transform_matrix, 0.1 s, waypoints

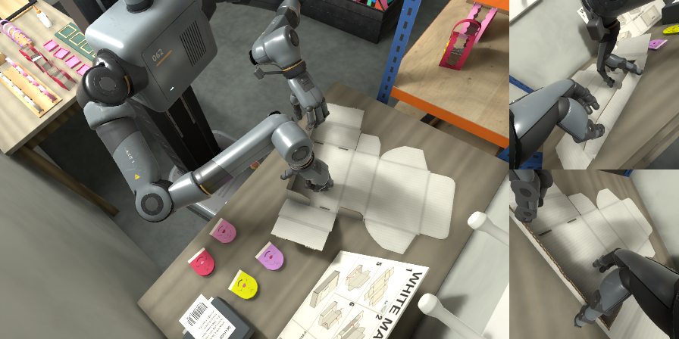R 533 -66 41, -34 -19 -92, 81 43 -39, 96, tips 18 -10 123, 29 104 124, 6 105 125, -13 40 67. L 456 77 105, 4 -10 -99, -95 30 -6, 30, tips 17 -24 124, 26 -70 125, 6 -70 124, -15 -70 121. Base. Camera 741 -409 869, -37 32 -87, 82 55 -15
right matrix: -0.471 0.813 -0.344 0.533 0.882 0.433 -0.186 -0.066 -0.002 -0.391 -0.921 0.041; gripper: 0.096; thumb: 0.018 -0.010 0.123; index: 0.029 0.104 0.124; middle: 0.006 0.105 0.125; ring: -0.013 0.040 0.067
left matrix: -0.306 -0.951 0.035 0.456 -0.948 0.301 -0.102 0.077 0.086 -0.064 -0.994 0.105; gripper: 0.030; thumb: 0.017 -0.024 0.124; index: 0.026 -0.070 0.125; middle: 0.006 -0.070 0.124; ring: -0.015 -0.070 0.121
base: 0.000 0.000 0.000

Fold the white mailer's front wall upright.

right matrix: -0.470 0.806 -0.359 0.533 0.883 0.430 -0.190 -0.066 0.001 -0.406 -0.914 0.029; gripper: 0.081; thumb: 0.019 0.007 0.126; index: 0.029 0.106 0.123; middle: 0.006 0.105 0.126
left matrix: -0.445 -0.894 0.047 0.456 -0.895 0.441 -0.072 0.090 0.044 -0.074 -0.996 0.101; ring: -0.014 -0.070 0.121
base: 0.000 0.000 0.001
